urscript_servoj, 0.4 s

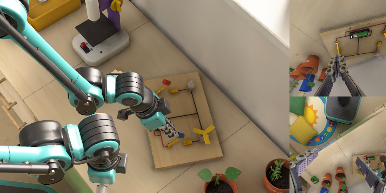R joints -24 28 130 0 90 24, 504 34 881, 0 0 -100, 0 100 0, 116. L joints 8 50 157 1 64 9, 638 257 728, 43 4 -90, -26 96 -8, 0. Torso joints 87. Camera 638 -338 1936, -6 50 -86, 99 12 -1
servoj([-0.4206, 0.4864, 2.2623, -0.0008, 1.5701, 0.4206]) # right
rq_move(0) # right
servoj([0.1338, 0.8768, 2.7404, 0.0143, 1.1179, 0.1499]) # left
rq_move(255) # left
set_torso([0.087])

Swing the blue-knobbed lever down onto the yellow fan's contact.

servoj([-0.4206, 0.4879, 2.2623, -0.0007, 1.5710, 0.4206]) # right
servoj([0.1417, 0.9636, 2.7241, 0.0181, 1.1204, 0.1413]) # left
